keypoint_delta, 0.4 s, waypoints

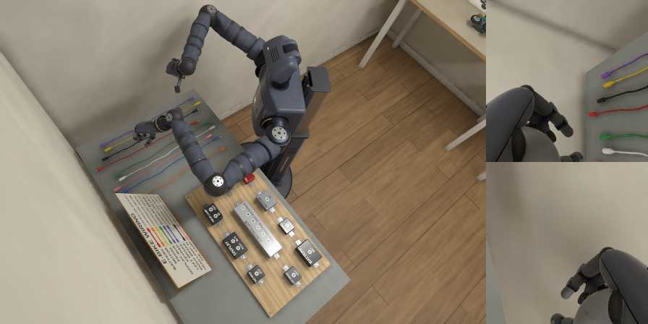R -156 1250 1056, 26 88 41, -92 10 37, 10, tips 15 29 124, 15 64 125, 6 44 74, -10 40 66, -21 39 60. L -280 1251 681, -27 88 -40, 92 11 -38, 10, tips 15 -29 125, 15 -64 125, 6 -44 74, -10 -40 66, -22 -39 59. Base. Camera 1448, 11 89 44, 99 -12 0

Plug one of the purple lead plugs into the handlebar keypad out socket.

R500500499t500500500i500501500m500500500r500500500l500500500 L501500499504500499495499502t500500500i500499500m500500500r500500499l501500501 B500500449
